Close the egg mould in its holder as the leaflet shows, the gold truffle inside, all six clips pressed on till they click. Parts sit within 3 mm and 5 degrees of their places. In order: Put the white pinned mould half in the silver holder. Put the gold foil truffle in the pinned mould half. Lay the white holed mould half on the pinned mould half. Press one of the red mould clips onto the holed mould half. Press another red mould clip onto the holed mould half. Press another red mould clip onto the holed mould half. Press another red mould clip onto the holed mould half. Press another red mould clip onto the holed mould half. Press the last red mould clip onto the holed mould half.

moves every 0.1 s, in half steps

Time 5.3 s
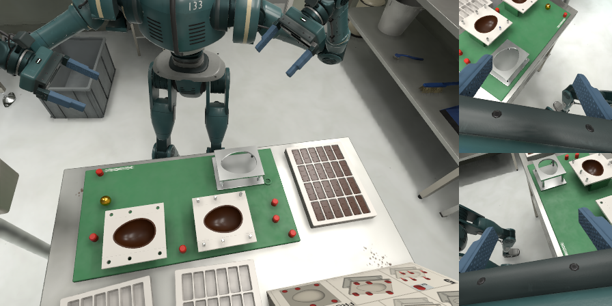C556 R422624374585553499504493400110e347641427 L534610395437560451440502580110e598639454

hold
R500494500 L500494500
R500482500e500482500 L500482500e500482500
R500464500e500464500 L500464500e500464500
R500452500e500452500 L500452500e500452500
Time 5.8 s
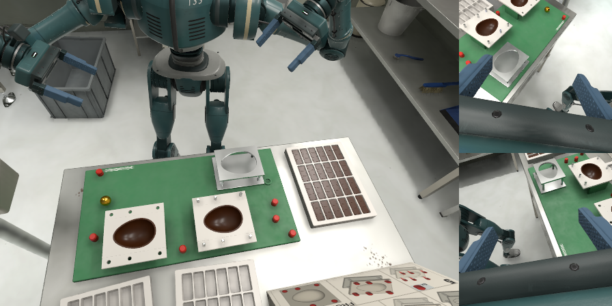C556 R422619374585553500504493400110e347637427 L534604395437560451440502580110e598635454

R500446500e501450496 L500446500e502444500
R500446500e501450496 L500446500e502446500
R500452500e500454498 L500452500e500454500
R500460500e498458502 L500460500e498460500
R500470500e497462507 L500470500e496472501
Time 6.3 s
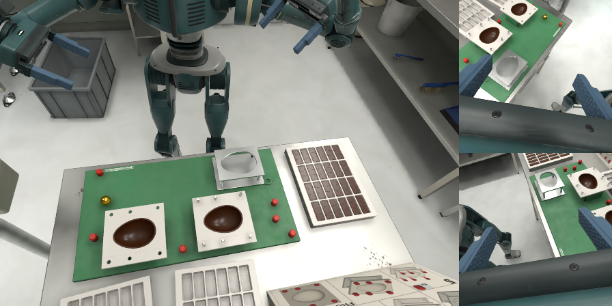C556 R422607374585553500504493400110e347625426 L534592395437560451440502580110e598622454

hold
hold
hold
hold
hold
hold
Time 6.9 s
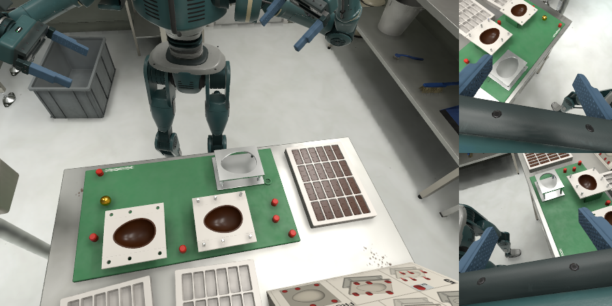C556 R422606374585553499504493400110e347622427 L534591395437560451440502580110e598620454

B500504503
B501511509
B502519515
B502525519
B502530522
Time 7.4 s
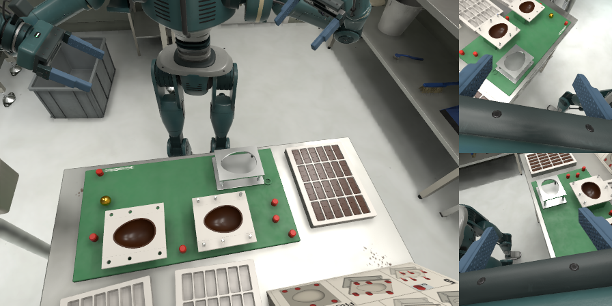C556 R435606371585553503508493401110e355622422 L546591397439560448436502577110e605620458

B503534525
B503535527
B503534527
B502532525
B502528522
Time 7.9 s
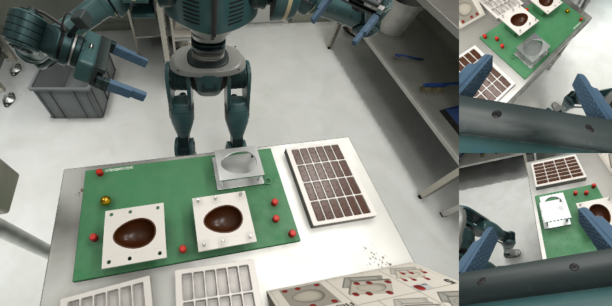C556 R463606367584553511518493402110e378622410 L571591403444560443429502571110e624620469

B502523518
B502516512
B501509507
hold
hold
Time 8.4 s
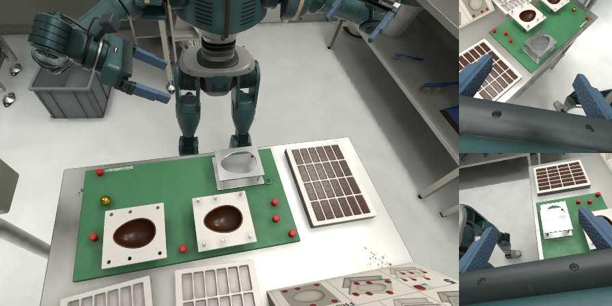C556 R472606366584553514521493402110e388622405 L579591406446560441427502569110e631620475

hold
hold
hold
hold
hold
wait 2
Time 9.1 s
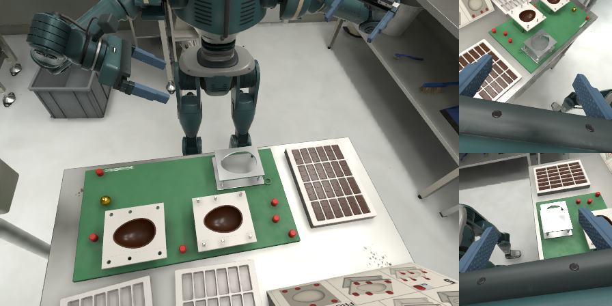C556 R472606366584553514521493402110e388622405 L578591406446560441427502569110e631620475

L499502496500504502500
L497504493500508502500
L496506489501512504500e499502492
L495506485501516506500e500504488
L494508481500518508500e499506486
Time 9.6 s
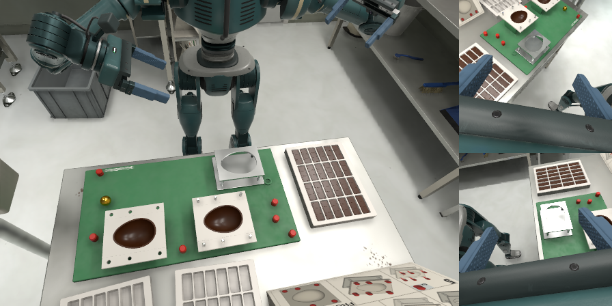C556 R472606366584553514521493402110e388622405 L578592403438558447434499575110e631621473

L494512477500520508500e499504486
L493514473500522508500e499504482
L494518467498524511500e498504480
L493522463498524513500e498506480
L493526461497524515500e498506478
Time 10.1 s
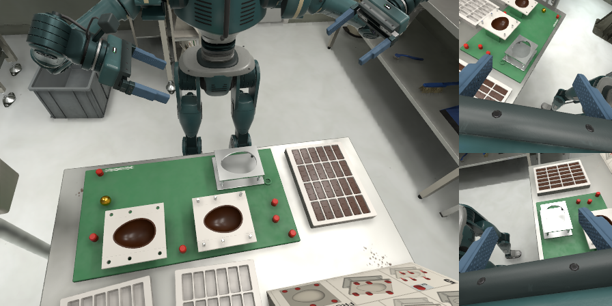C556 R472606366584553514521493402110e388622405 L576596395425553460450495586110e631622469

L492530459497524515500e498506476
L492536457497522515500e498504476
L491540453494520513500e498502476
L493546452494516513500e498504476
L494550454494514513500e498502478
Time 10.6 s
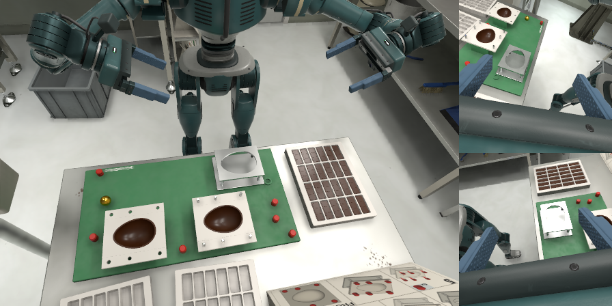C556 R472606366584553514521493402110e388622405 L574606384413541474468493595110e630623462

L494556454494512511500e498500480
L496558456494508509500e498496480
L497560460495506507500e497500482
L498562466495504507500e499496482
L500562469495504505500e499496484
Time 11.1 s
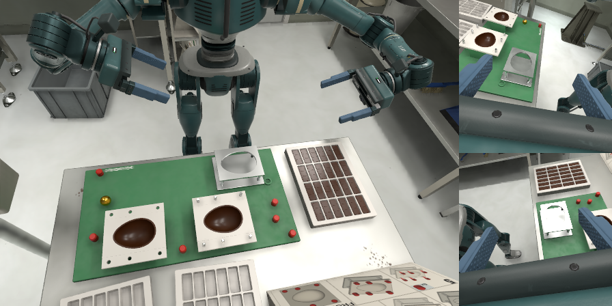C556 R472606366584553514521493402110e388622405 L573623372407532480477496597110e630623457

L503558473e499496486
L504552477496500501500e497498486
L503548481496500499500e498498490
L503540485e498498490
L504532489498500498500e499500494
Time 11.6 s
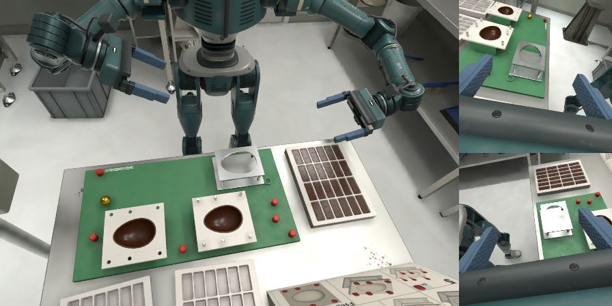C556 R472606366584553514521493402110e388622405 L574635367407531480478499598110e629622453

L503524493e501496496
L501516496
L502506498
hold
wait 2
R503504495504502501500
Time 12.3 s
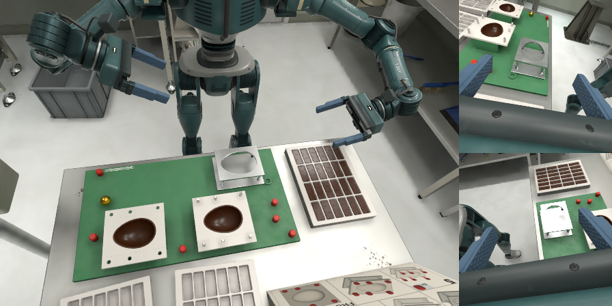C556 R472606366584553514521493402110e388622405 L575638366407531479478500598110e629622452

R510514488509506504500
R521524480518512509500
R529536472525518514500
R538546464532524518500e533506469
R546556461537530524500e542508464
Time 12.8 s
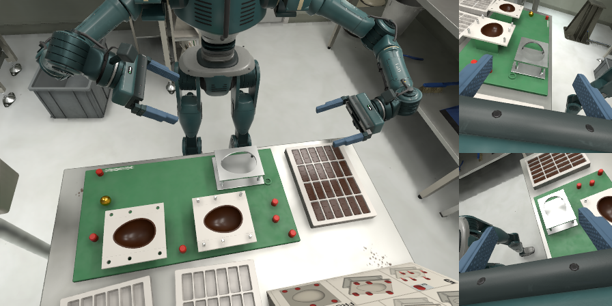C556 R478613361580558514508512401110e393623401 L575638366407531479478500598110e629622453

R555566457540534529500e551504458
R561574456541540533500
R563580458538544538500
R564582460534548540500
R562582462528552543500
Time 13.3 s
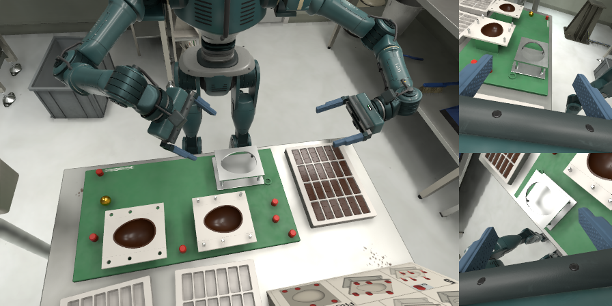C556 R495634349561579510460541418110e408622389 L575638366407532479478500598110e629622453

R558580463521556547500
R550574464513558546500e567478465
R542566464504556542500e564474470
R536556463497554539500e564472474
R528542464490550534500e561474478
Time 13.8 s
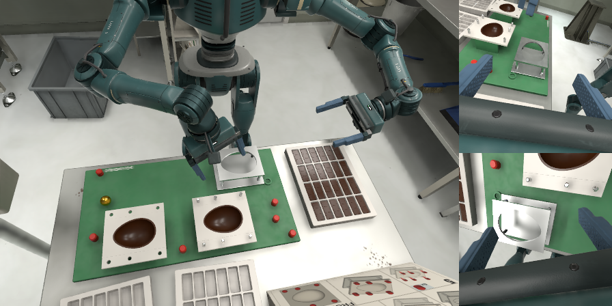C556 R507652340528596494414522453110e426617380 L575638366407532479478500598110e629622453

R522532465485546529500e554476484
R515522469482540524500e546478487
R511514473483532517500e537480491
R508508478484524513500e528486495
R505504485489516506500e518490497
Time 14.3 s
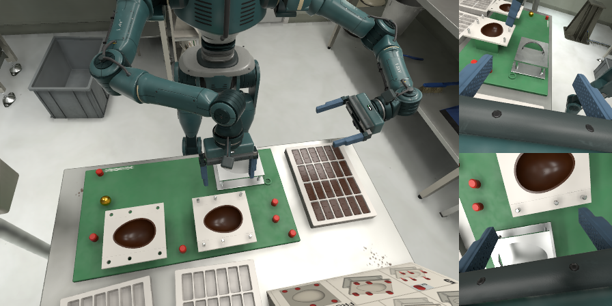C556 R510656333506597475402501479110e438612377 L575638366407531479478500598110e629622453

R502502491494508503500
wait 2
R500500500500500500500
hold
R500508500500500500483
R500528500
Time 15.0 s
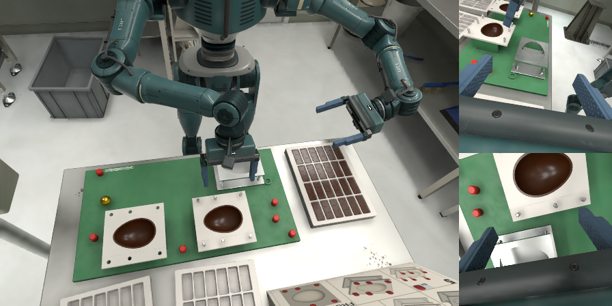C556 R511657332505596473402500482109e439611377 L575638366407531479478500598110e629622452

R500548498500498500500
R499560496
R501560496500498500500
R501548496
R501534494
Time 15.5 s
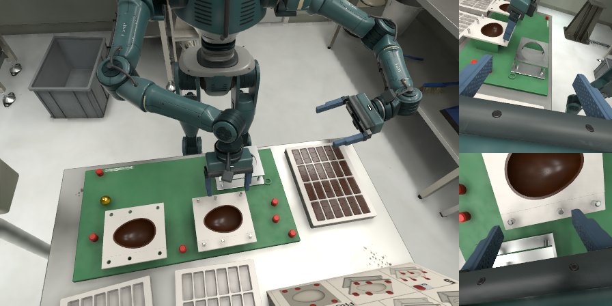C556 R511670331505596473402500480093e440617378 L575638366407531479478500598110e629622452

R499528492
R501522494
hold
hold
R500502500500500500460
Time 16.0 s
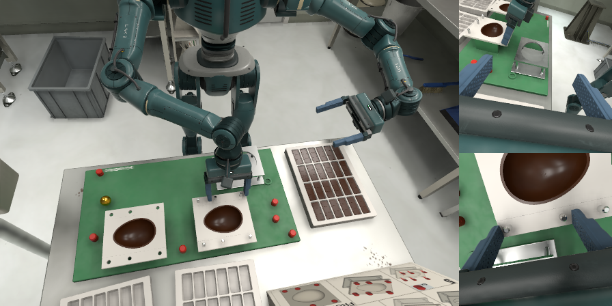C556 R511675330506596473402500480093e441619379 L575638366407531479478500598110e629622452

R500502500500500500460
R500500500500500500460
R500500500500500500460
R500500500500500500490
R500500500500500500490
R500500500500500500490
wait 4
R500480500
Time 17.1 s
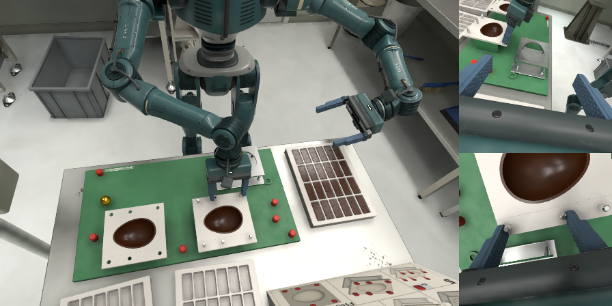C556 R511675330506596473402500480079e441619379 L575638366407531479478500598110e629622452

R501458504
R505440517
R511440539
R521454569
R526472593
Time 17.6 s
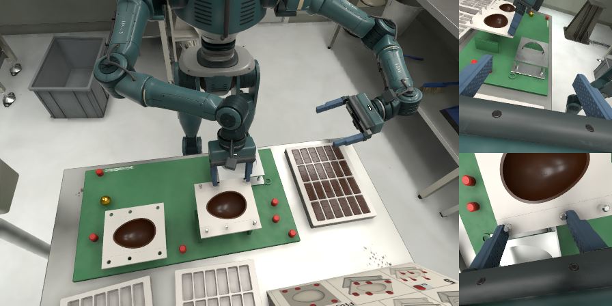C556 R512663336506596473402500480079e439614378 L575638366407531479478500598110e629622452

R530480604
R530480604
R530488604
R529496598
R522506575
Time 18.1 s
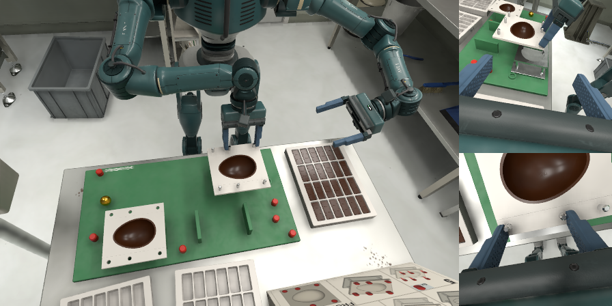C556 R520659364506596473402500480079e442616378 L575638366407531479478500598110e629622452

R516510552
R507508525
R502502510
R500500502
R500500500498500500500
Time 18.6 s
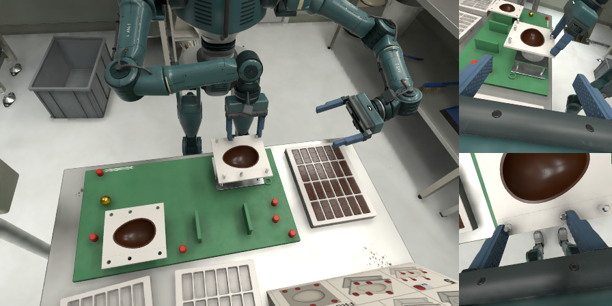C556 R521660372506596474402500480079e444618378 L575638366407531479478500598110e629622452

hold
R500502502
R498516511496500501500
R493532520496502503500
R493542518
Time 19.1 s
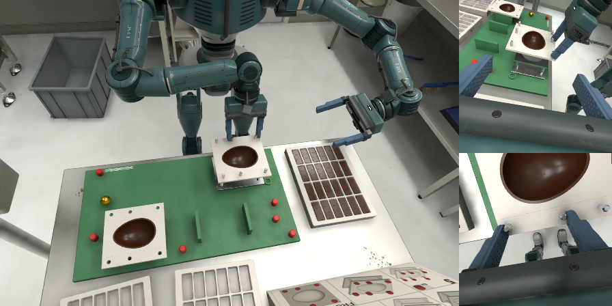C556 R521664373505596472402499481079e444619379 L575638366407531479478500598110e629622452

R497544507
R498536500
R500526500
R500512500
R498504498498500500500
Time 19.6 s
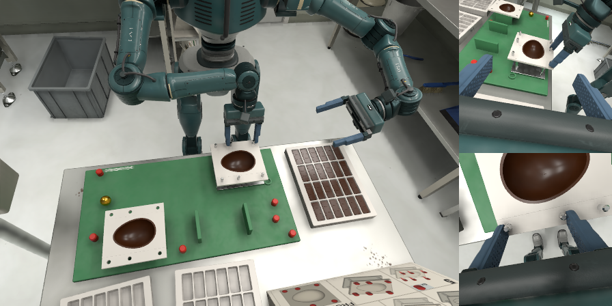C556 R521671375505596472402499481079e443623380 L575638366407531479478500598110e629622453

hold
R498502498
hold
R502502498
R504502499500502502500
R506502499
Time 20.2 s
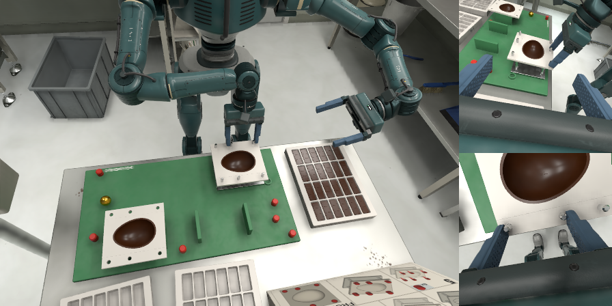C556 R521672375505596472402499481079e444623380 L575638366407531479478500598110e629622452

R506502501
R506502501
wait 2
R500502500
hold
R502502502500502500500
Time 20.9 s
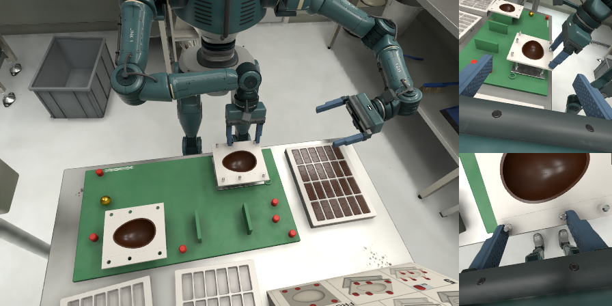C556 R522672375505596472402499482079e445623380 L575638366407531479478500598110e629622452

hold
R502502502
R502502502498500502500
hold
hold
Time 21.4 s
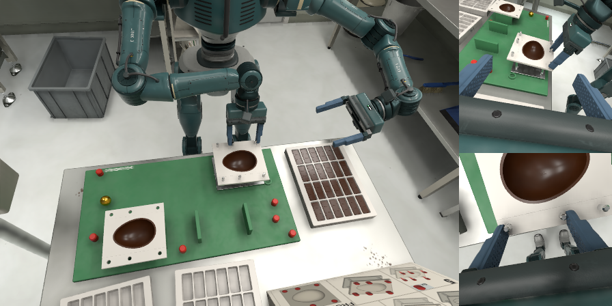C556 R522672375504596471401499483079e445623380 L575638366407531479478500598110e629622452

R500500500
R500500500502500502514
R500500500500500502511
R500500500500500500500
hold
hold
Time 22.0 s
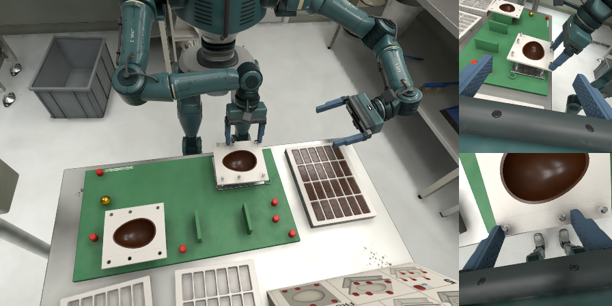C556 R522672375504596472401499483090e445623380 L575638366407531479478500598110e629622453

hold
R500500500500500500460
R500500500500500500460
R500500500500500500460
R500500500500500500490
R500500500500500500490
R500500500500500500490
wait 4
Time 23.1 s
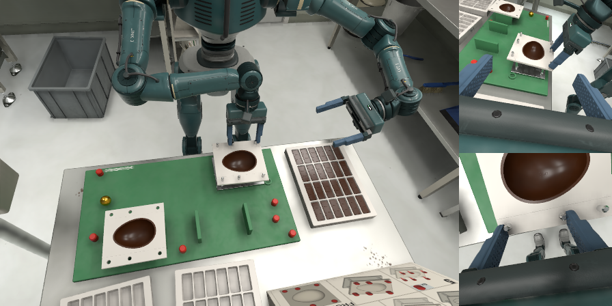C556 R522671375504596472401499483079e445623380 L575638366407531479478500598110e629622452

R498500498500496500500
R495500497500492500500
hold
hold
R500500500
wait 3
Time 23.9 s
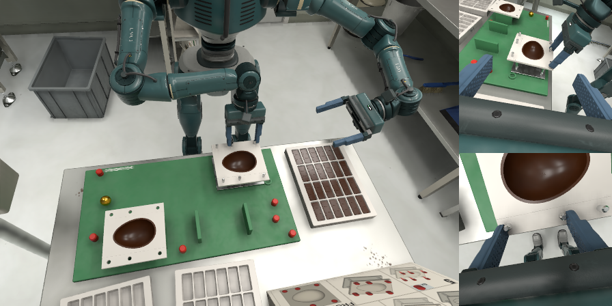C556 R522671375505596472402499480079e444623380 L575638366407531479478500598110e629622452

R500498500500498500514
R500498500500498500511
hold
hold
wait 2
R498480502
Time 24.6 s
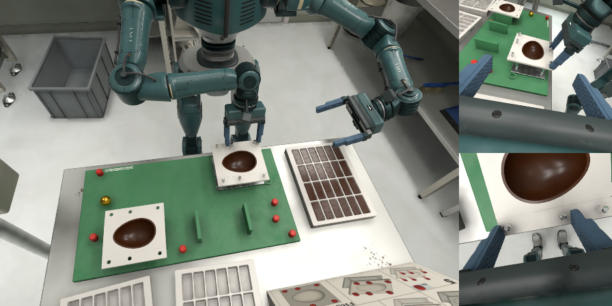C556 R522671375505596472402499479090e444623380 L575638366407531479478500598110e629622452

R493462503500502500500
R468458492500504500500
R438468475500508500460
R413482459498510500460
R400492456498510500460
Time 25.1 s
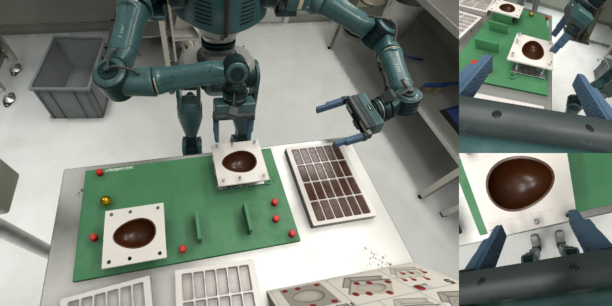C556 R510663370504596471401499484081e433619380 L575638366407531479478500598110e629622452

R398500454498510500464
R395504452500510500500
R397510452498510500500
R395512450498512500500
R397512452498512500500
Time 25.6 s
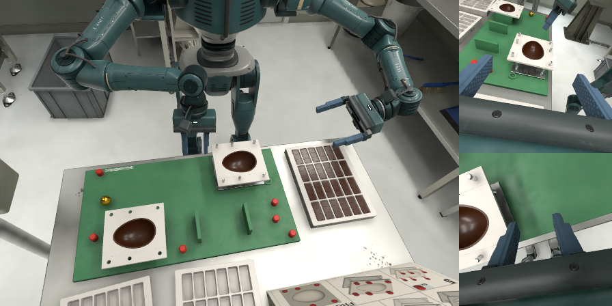C556 R484665358502595470400499493045e409617387 L575638366407531479478500598110e629622453

R395512450498512500500
R395514452498512500500
R393514453498514500500
R395514452496514501500
R395514452496512501500e454484539
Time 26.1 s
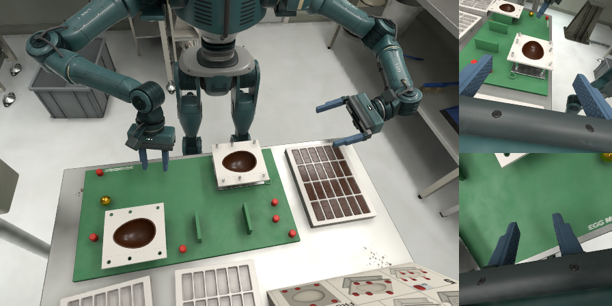C556 R457668344498595468400499505045e392615399 L575638366407531479478500598110e629622453

R398512454498510500500e460482536
R397510452498510500500
R398510454498510500500
R404508457498508500500
R425504467498508500500
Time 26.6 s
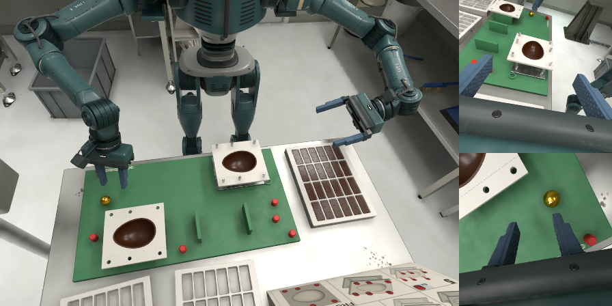C556 R431671332495594467401500513045e383612406 L575638366407531479478500598110e629622453

R449502475
R475502488498502500500
hold
R500500500
hold
R500502500
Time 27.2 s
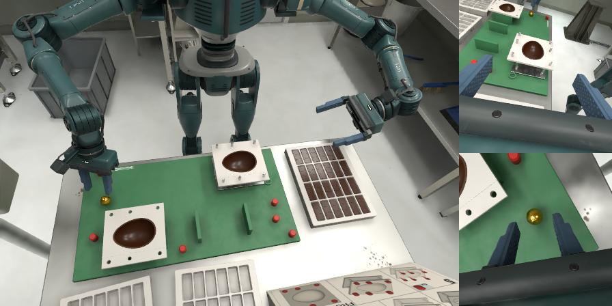C556 R424672329494594466401500516045e382611408 L575638366407531479478500598110e629622453

R502514498
R503530495
R503540495
R501540494
R501536496
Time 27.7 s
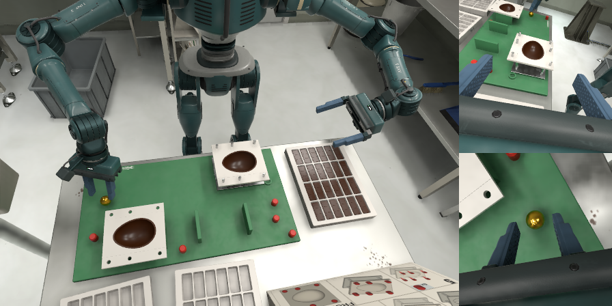C556 R424678328494594466401500516045e384614407 L575638366407531479478500598110e629622453

R501532496
R500528498
R500524498
R500514500
hold
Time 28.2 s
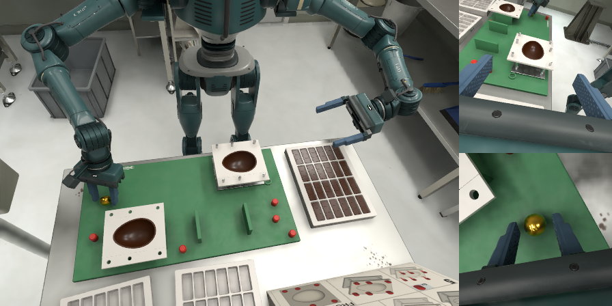C556 R424685327494594466401500516045e385617406 L575638366407531479478500598110e629622453

hold
R500500500500500500496
hold
hold
R500500500500500500496
hold
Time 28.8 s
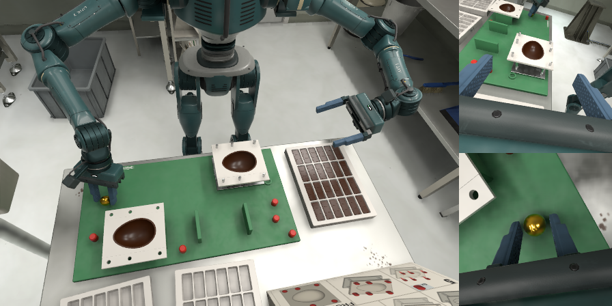C556 R424685327494594466401500516037e385617406 L575638366407531479478500598110e629622453

R500500500500500500496
hold
R500500500500500500496
hold
R500500500500500500496
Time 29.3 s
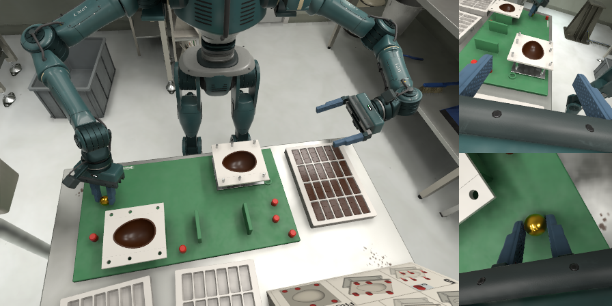C556 R424685327494594466401500516029e385617406 L575638366407531479478500598110e629622453

hold
hold
R500500500500500500496
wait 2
R504478499
R513460502
R543458512502496500500
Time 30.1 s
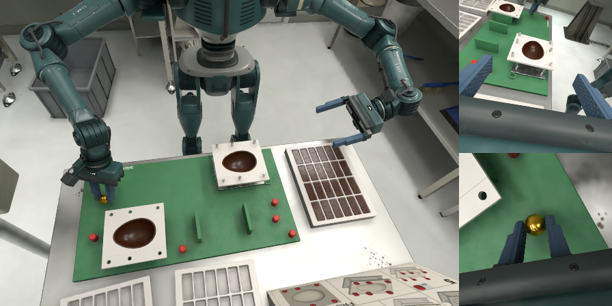C556 R425682327494594466401500516027e385615406 L575638366407531479478500598110e629622453

R573472523504490499500e514492479
R601478528504488501500
R608480533504488501500
R610480532504486501500
R610480532504484499500
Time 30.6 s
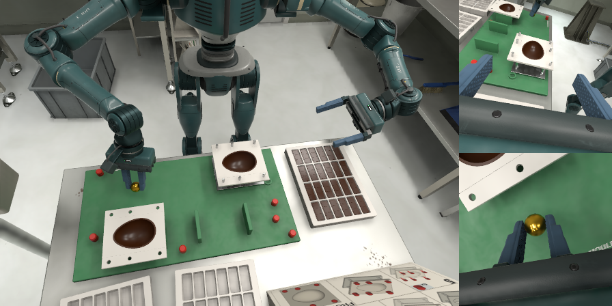C556 R449675335497595469400498505027e392616399 L575638366407531479478500598110e629622452

R612478532504484499500
R612478534504482499500
R612476534504484499500e563498456
R612478534506484499500
R612478534506482499500
